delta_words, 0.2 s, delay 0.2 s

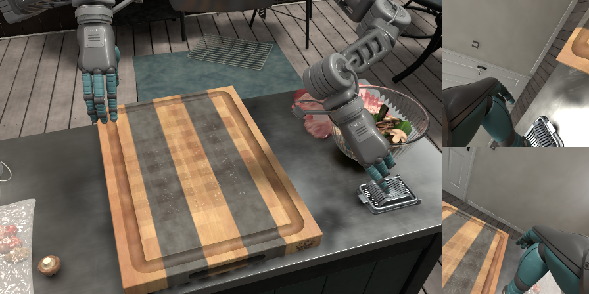R -207 465 671, 0 100 0, 11 0 -99, 96, tips 15 -12 123, 21 106 124, 4 106 125, -13 107 122. L 313 607 612, 48 87 13, -25 0 97, 52, tips 15 -1 124, 15 -93 126, 6 -44 74, -10 -40 66. Base. Camera 723, 0 66 75, 100 0 0

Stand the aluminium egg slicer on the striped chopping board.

R right 1 tipaway 0 L right 41 down 24 away 7 tipaway 1 ccw 1 tipright 4 open 1t500501500i500500500m500500500 B500500500
